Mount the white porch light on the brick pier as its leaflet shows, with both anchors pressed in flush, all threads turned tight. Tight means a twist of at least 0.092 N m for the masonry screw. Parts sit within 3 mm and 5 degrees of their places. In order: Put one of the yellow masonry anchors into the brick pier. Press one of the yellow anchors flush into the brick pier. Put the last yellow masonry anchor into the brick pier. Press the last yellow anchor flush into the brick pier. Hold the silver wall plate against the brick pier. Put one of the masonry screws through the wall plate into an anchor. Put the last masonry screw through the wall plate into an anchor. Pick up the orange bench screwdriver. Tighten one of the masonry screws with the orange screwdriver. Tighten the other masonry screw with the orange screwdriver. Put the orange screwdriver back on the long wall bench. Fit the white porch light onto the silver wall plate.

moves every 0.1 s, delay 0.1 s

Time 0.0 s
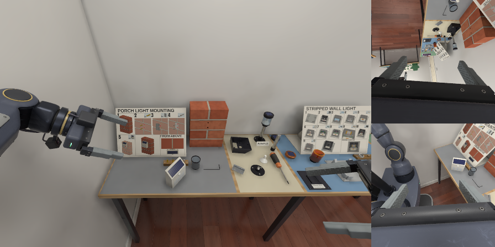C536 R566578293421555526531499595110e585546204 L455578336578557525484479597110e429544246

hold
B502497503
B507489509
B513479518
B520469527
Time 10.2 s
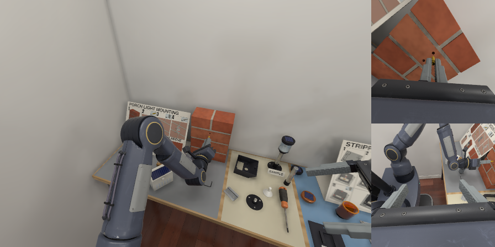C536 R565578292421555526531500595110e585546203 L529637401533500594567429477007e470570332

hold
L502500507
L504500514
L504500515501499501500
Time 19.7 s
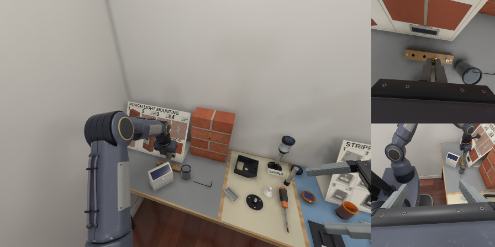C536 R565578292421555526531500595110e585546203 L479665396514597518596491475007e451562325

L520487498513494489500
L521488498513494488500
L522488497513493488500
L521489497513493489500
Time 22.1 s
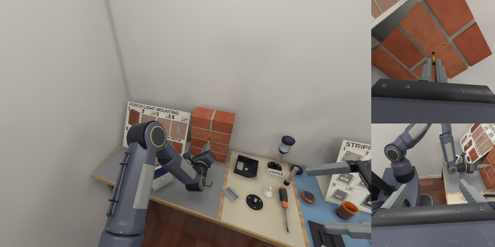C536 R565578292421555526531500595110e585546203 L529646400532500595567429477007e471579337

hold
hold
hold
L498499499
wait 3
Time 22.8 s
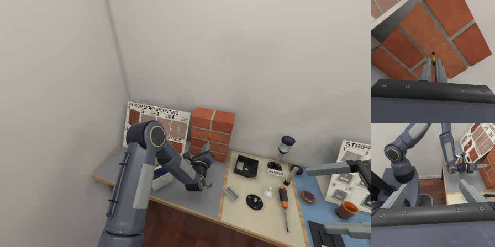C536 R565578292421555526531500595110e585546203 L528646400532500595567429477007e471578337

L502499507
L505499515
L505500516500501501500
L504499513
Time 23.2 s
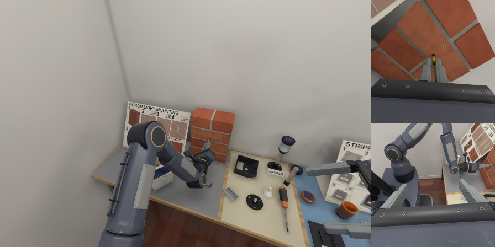C536 R565578292421555526531500595110e585546203 L530646405533500595567430477007e471579338

L503498510
L503499510
L503499510
L503499509500500500510
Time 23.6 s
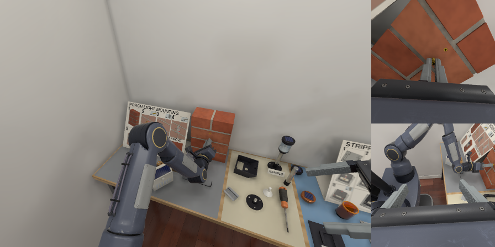C536 R565578292421555526531500595110e585546203 L532646410533500594567430477007e472581338

L501499505500500500507
hold
L499499499
hold
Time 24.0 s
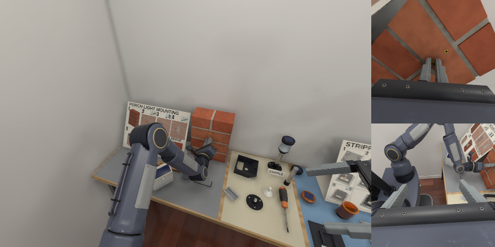C536 R565578292421555526531500595110e585546203 L532646411533500594567430477014e472581339

hold
L499499498
L497499493
L495499488
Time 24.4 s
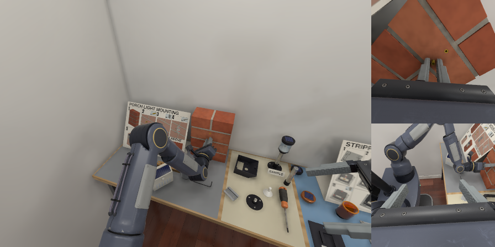C536 R565578292421555526531500595110e585546203 L532646410533500594567430477014e472581338

L496499490
hold
hold
L500500500500500500486
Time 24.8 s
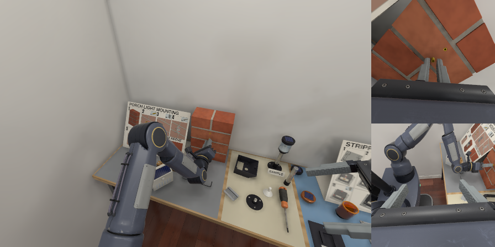C536 R565578292421555526531500595110e585546203 L531646408533500594567430477014e471580338

hold
hold
hold
L499499500
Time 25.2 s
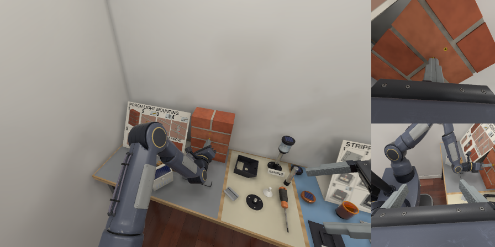C536 R565578292421555526531500595110e585546203 L531646408533501594567430477000e472580338

L501499505
L503499510
L503499511
L503499509
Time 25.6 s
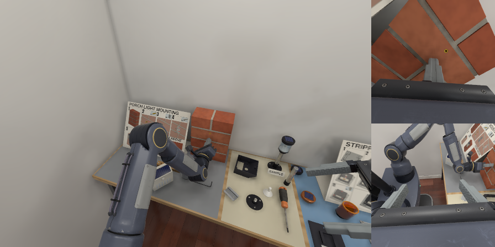C536 R565578292421555526531500595110e585546203 L532646412533501594567430477000e472581339

L502499508
L503499509
L503499510
hold
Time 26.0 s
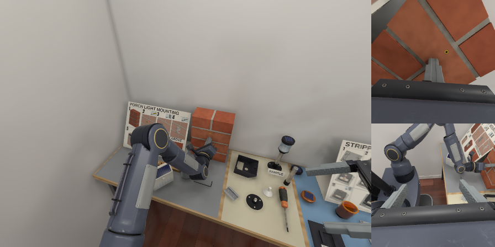C536 R566578293421555526531499595110e585546204 L533646413533500594567430477000e473582340

hold
L498499496
L493500483
L488501476496502503500
L485502478493504506510
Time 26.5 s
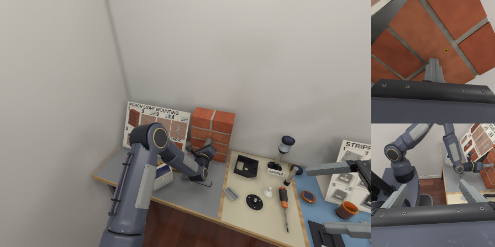C536 R565578292421555526531500595110e585546203 L531647408533502594568430477000e470579337

L484503483490505509507
L484506488488506510508
L483507490488506511500
L482507491488506511505
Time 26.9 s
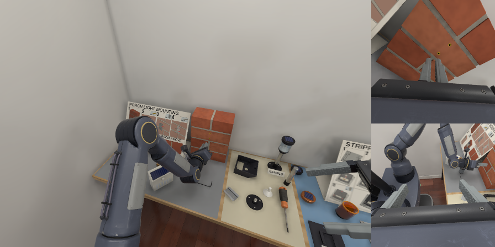C536 R565578292421555526531500595110e585546203 L524649402539521590575436482004e463569332

L482506492487506511500
L480506494487506511500
L480507494487507511500
L480507495487507511505
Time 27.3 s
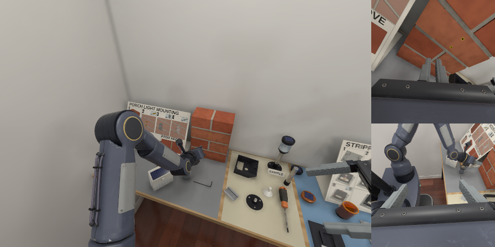C536 R565578292421555526531500595110e585546203 L517652399542543580583447485010e456561325

L480507496487506511500
L480507496488506511503
L480507496488507511500
L479507496487507511500
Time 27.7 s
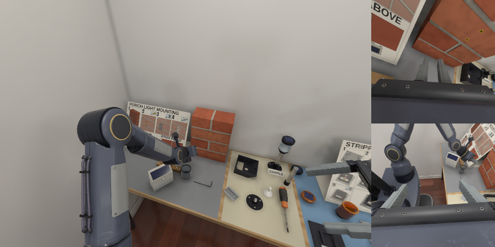C536 R565578292421555526531500595110e585546203 L508655397540564566590459486018e452557320

L479507497487506512500
L480507497487506512504
L480508497487506511500
L480509497488506511500
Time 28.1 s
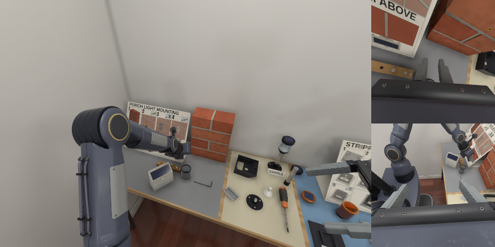C536 R565578292421555526531500595110e585546203 L499659396533582548594472484022e454556319

L480509497488506511500
L480509497488506511500
L480511497487506511500
L480511498487507511500
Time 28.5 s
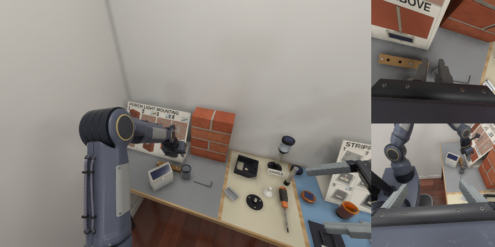C536 R565578292421555526531500595110e585546203 L491663395522593529596484479022e456559323

L482512497488507511500
L483513497488506511500
L484514497488506511500
L485513497489505510500
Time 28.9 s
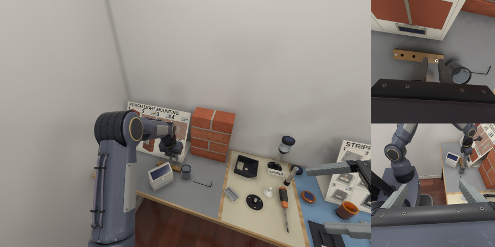C536 R565578292421555526531500595110e585546203 L483669394507599508596495471022e461565329

L491507497493503506500
hold
L499499499500500501500
hold
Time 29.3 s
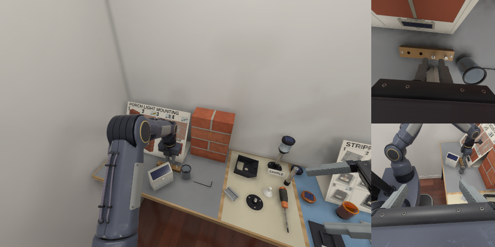C536 R565578292421555526531500595110e585546203 L479672393500600500595500467022e462568331

hold
R499502499500499499500
R498507500500497496500
R497513501500494492500
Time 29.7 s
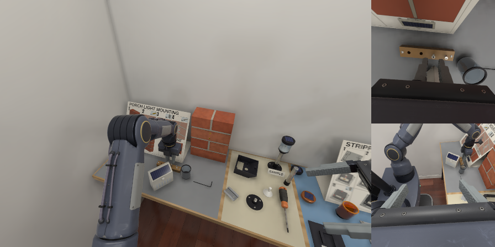C536 R565579292421556525530499595110e585546204 L479672394500600500595500467022e463568331

R496521502499490488500
R496528502499486484500
R497533501499482481500
R500538500498477478500
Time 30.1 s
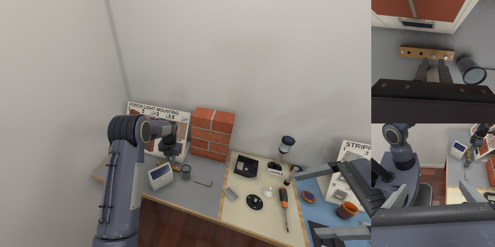C536 R564589294431571512513496599110e584543212 L480672394500600500595500467022e463568331

R503540499497473477500
R507542499497467476500
R512542499495462476500e492494543
R516541501493458476500e492497547
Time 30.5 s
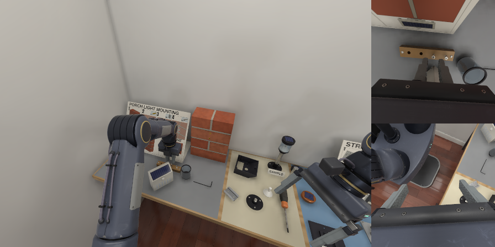C536 R566607294461591483467503594110e581540229 L480672393500600500595500467022e463568331

R519537504492454478500e492500549
R521533509489449480500e490502552
R522529515486447482500e489506554
R519526521484446484500e488511554
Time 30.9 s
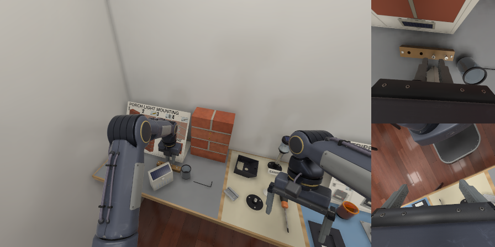C536 R575623297512591459419533548110e577541251 L480672393500600500595500467022e463568331

R514524528482445486500e487515553
R508523534480445488500e487519551
R501523539479446489500e487522549
R493525542478447490500e486525547
